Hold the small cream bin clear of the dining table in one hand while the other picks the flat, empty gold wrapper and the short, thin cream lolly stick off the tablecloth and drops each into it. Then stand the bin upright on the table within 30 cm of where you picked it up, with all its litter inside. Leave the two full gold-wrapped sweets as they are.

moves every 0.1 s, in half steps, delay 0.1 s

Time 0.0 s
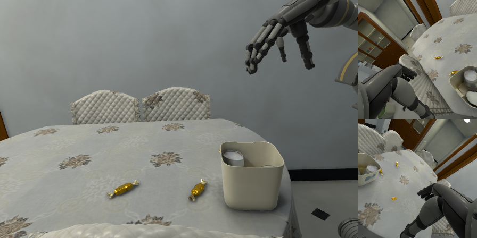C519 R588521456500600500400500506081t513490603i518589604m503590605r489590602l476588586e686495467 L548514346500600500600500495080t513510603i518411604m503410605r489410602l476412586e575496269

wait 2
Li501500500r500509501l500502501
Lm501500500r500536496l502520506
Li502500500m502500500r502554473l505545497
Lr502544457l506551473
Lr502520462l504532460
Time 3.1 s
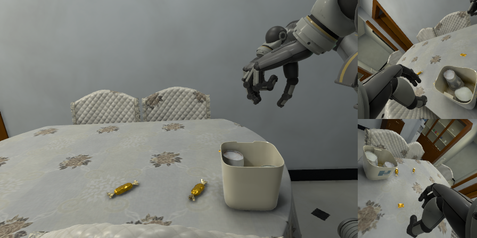C519 R572546453501600500406500467023t513515591i513563591m505537562r491534555l482533550e670507481 L547532352495599510579510440024t513476603i519440605m505440604r492467555l482467549e574515258

R466556495500474502500t501507498i502490497m500500498r500500499l500501499 L497538510506536505500t500492499i500505500m500504500r500499500l499500500
R464556495500474502500t500499500i500499500m500500499r500500501l500501500 L497538512506534505500t500502500i501500500m500499500r500500501l499500500
R466554495500476500500t500498500 L497536512506534505500t500503501m500499501r500501500
R466556495500476500500m500500501r500500501l500500501 L497536512506536503500m500497501l501500501
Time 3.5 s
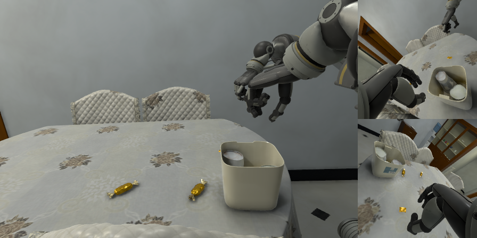C519 R564558452500600500414500449018t513518590i514560591m505537562r491534555l482533550e660515486 L547540354495599515560515422022t513477603i520442605m505441605r492466556l481467550e575523255

R466556495500474500500t500499500 L497538510506536503500
R464556495500474500500 L495538510506536505500
R466556495500476500500 L495538512506536505500
R466554495500476500500 L497538512506536505500
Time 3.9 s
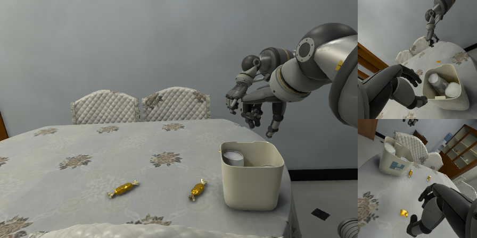C519 R557570451500600499425500434022t513516590i513563592m505537562r491534556l482533550e649525489 L546548357497598520537520409030t513482605i520440605m505439605r492467555l482467550e575532254

R466554497502476500500 L497536512506536505500
R466554495502476500500 L497536512506536505500e495530510
R466554495500476500500 L497538512506536505500
R468552495500476500500 L497538510506536505500
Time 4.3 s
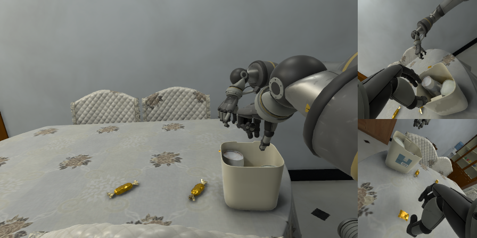C519 R550582450500600500438500421022t513516590i513563592m505537562r491534556l482533550e638536490 L546556360500597525510524404030t513482605i520440605m505439605r492467555l482467550e573539256

R472544495500480500500 L497534510504530504500
R480532496500486500500 L497526508504524504500
R490518499500492502500 L500514504502516502500
L500506502
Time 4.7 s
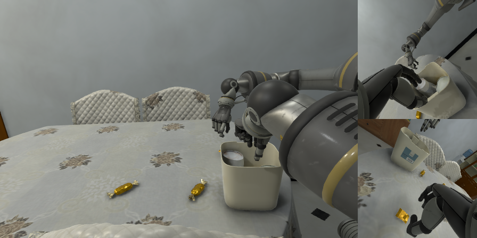C519 R545590449500600500449500414022t513516590i513563592m505537562r491534556l482533550e630546488 L545562362503596527489528404030t513482605i520440605m505439605r492467555l482467550e571546260

hold
L500500500500500500500
hold
hold
L500512502
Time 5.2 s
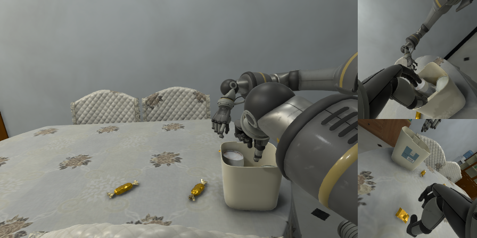C519 R544591449500600500450500413022t513516590i513563592m505537562r491534556l482533550e629546488 L545563362504596527488528405030t513482605i520440605m505439605r492467555l482467550e571547260

L500528504
L499544506
L500552504e504520498
L500552502e506518497
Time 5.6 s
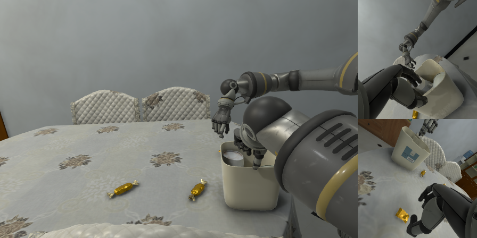C519 R544591449500600500450500413022t513516590i513563592m505537562r491534556l482533550e629546488 L545570363504596527488528405030t513482605i520440605m505439605r492467555l482467550e572550261

L500546500
L500530500
hold
L500502500
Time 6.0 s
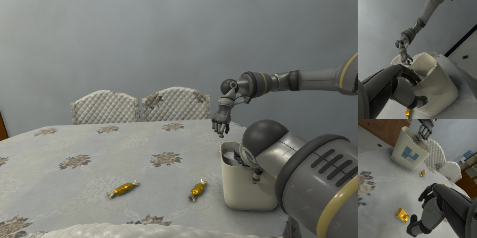C519 R544591449500600500450500413022t513516590i513563592m505537562r491534556l482533550e629546488 L545578363504596527488528405030t513482605i520440605m505439605r492467555l482467550e573553260

L500500500
Lt500498500m500501500
Lt500495500i500503500m500504500
Lt500494500i500504500m500505500
Lt500494500i500504500m500505500
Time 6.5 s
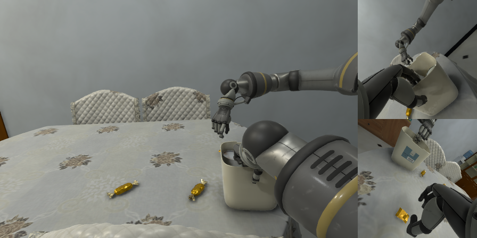C519 R544591449500600500450500413022t513516590i513563592m505537562r491534556l482533550e629546488 L545578363504596527488528405025t513479605i520441605m505442605r492467555l482467550e573554260

Lt500495500i500504500m500505500
Lt500495500i500504500m500505500
Lt500495500i500504500m500505500
Lt500495500i500505500m500505500
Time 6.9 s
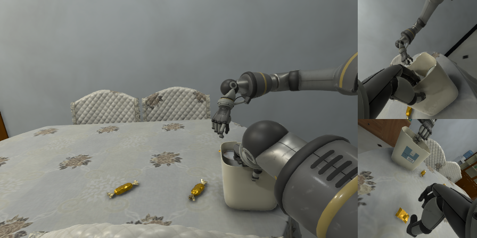C519 R544591449500600500450500413022t513516590i513563592m505537562r491534556l482533550e629546488 L545578363504596527488528405013t513473605i520446605m505448605r492467555l482467550e573554260

Lt499500500i500505500m500506500
Li500505500m500501499
Lt500496499i499501500m500502499
Lt501485495i499503498m500505497r500499499l500500499
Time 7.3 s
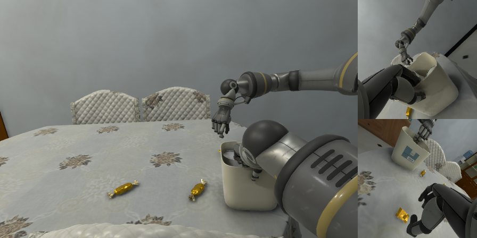C519 R544591449500600500450500413022t513516590i513563592m505537562r491534556l482533550e629546488 L545578363504596527488528405010t513473605i521451606m505451606r492467555l482467550e573554260

Lt502478492i498507497m499509496r500500497l500500498
Lt503476490i498510496m499512494
Ll501500498
Lr500500498l501500498
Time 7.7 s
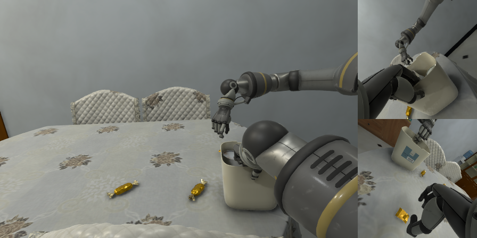C519 R544591449500600500450500413022t513516590i513563592m505537562r491534556l482533550e629546488 L545578363504596527488528405006t513469604i520450605m505450606r492467553l482467548e573554260

Lr500500498
Lr500500498l500500498
hold
Lr500500498l500500498
R498512500 L500484500
R498532500 L498462500
R498552502 L486452497i498511496m499513494r500499498l500499499
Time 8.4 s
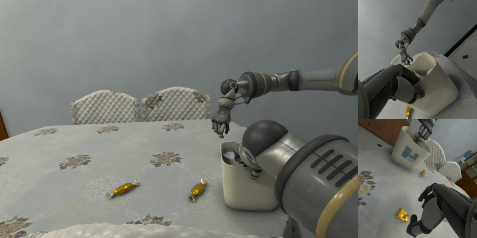C519 R544591449500600500450500413022t513516590i513563592m505537562r491534556l482533550e629547488 L545577363504596527488528405006t513469604i520450605m505450606r492467550l482467545e573553260

R496566504 L466454493
R496562502 L449462487
R498544500 L443474487e487484515
R500530500 L447480487t502479491r500499499l500499499e487486515
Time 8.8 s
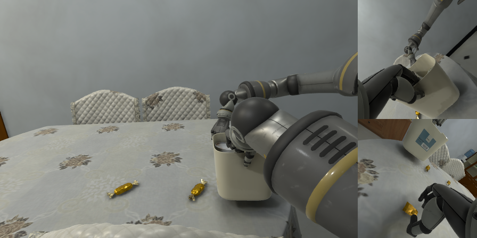C519 R544604450500600500450500413022t513516590i513563592m505537562r491534556l482533550e628551487 L538568361504596527488527405006t513469604i520450605m505450606r492466548l482466544e570550263

R500526500 L451484488e487490515
R500520500 L465490491
R500512502 L484494497
Lr499499500
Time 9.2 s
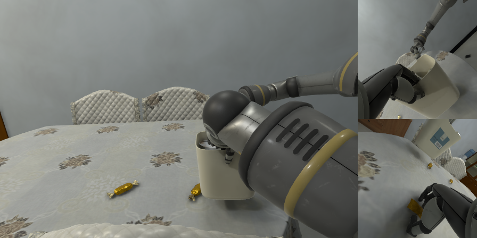C519 R543608450499600500450499413022t513516590i514562590m505537562r491534556l482533550e628553486 L528564359504596527488528405006t513469604i520450605m505451606r492465547l482465543e567547266

hold
hold
Rt500499501
Ri499501502
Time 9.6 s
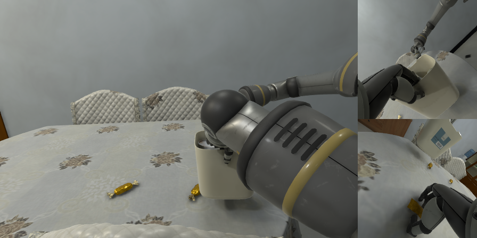C519 R543608450499600499450499413022t513516590i514563590m505537562r491534556l482533550e628553486 L528564359504596527488528405006t513469604i520450605m505450606r491465547l482465543e567547266

Rt500499502 L496500502
Ri499502503
hold
hold
